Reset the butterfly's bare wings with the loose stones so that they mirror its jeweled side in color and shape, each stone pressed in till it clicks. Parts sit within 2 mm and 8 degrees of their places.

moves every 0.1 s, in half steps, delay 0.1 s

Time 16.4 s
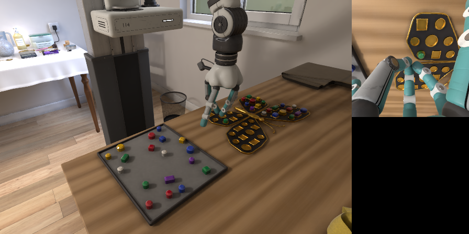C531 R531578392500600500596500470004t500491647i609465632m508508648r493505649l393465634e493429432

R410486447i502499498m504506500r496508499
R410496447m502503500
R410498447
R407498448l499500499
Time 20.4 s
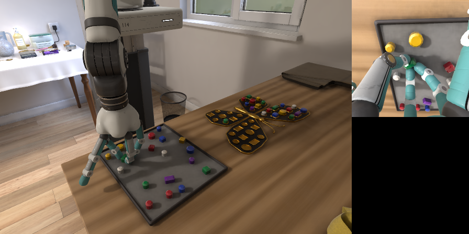C531 R465589352500600500596500473013t500486648i612463629m509512648r491512648l387464629e458440406

Rl503501503
Ri498501503m499499499
Ri497501503
hold
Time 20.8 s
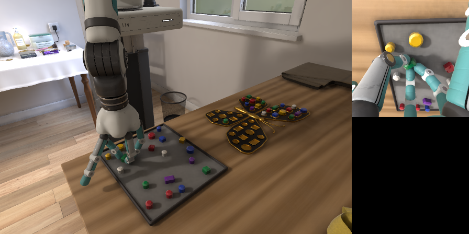C531 R465589352500600500596500473014t500486647i611464631m509512646r491512647l389464631e458440406

R499496502
R499490502
R499484502
R499478502
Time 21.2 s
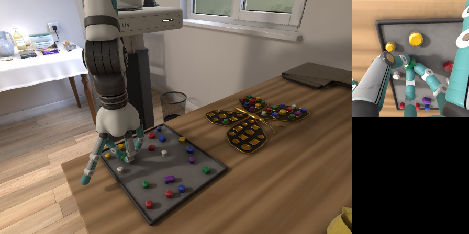C531 R465588352500600500596500473014t500486647i609465633m509512646r491512647l390464632e458440406

R503474503500502500500i499500501m500498499
R522472510500506500500
R546470520500512500500
R571472532500516500500
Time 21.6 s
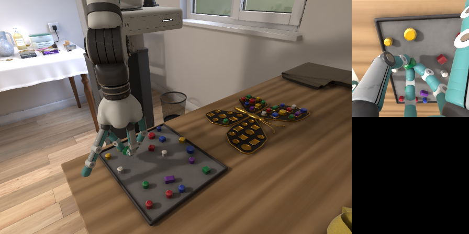C531 R468583354500600500595500470013t500485647i608465633m509512646r491512647l390464632e458436409

R590476540500518500500i501500499m500499500
R597486543500520500500
R598494541501522498500
R598496541501520498500i499500501
